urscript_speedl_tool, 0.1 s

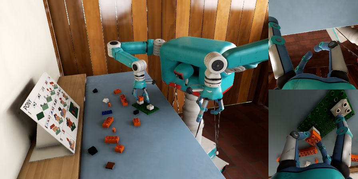R 7 595 1128, -1 100 0, -78 -1 -63, 25, tips 0 -19 122, 75 0 122, 0 20 122, -76 0 122. L 283 450 691, 0 100 0, -74 0 67, 12, tips 0 13 111, 96 0 109, 0 -13 111, -95 0 110. Base. Camera 651, -2 43 90, 100 5 0

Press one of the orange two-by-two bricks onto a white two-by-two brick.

speedl(in_tool([-0.001, 0.003, 0.018, 0.00, 0.00, 0.00]), a=5) # right
rq_move(234) # right
set_thumb([0.000, 0.000, 0.000]) # right
set_index([0.000, 0.000, 0.000]) # right
set_middle([0.000, 0.000, 0.000]) # right
set_ring([0.000, 0.000, 0.000]) # right
speedl(in_tool([0.000, 0.000, 0.000, 0.00, 0.00, 0.00]), a=5) # left
rq_move(231) # left
set_thumb([0.000, 0.000, 0.000]) # left
set_index([0.000, 0.000, 0.000]) # left
set_middle([0.000, 0.000, 0.000]) # left
set_ring([0.000, 0.000, 0.000]) # left
set_base([0.000, 0.000, 0.00])
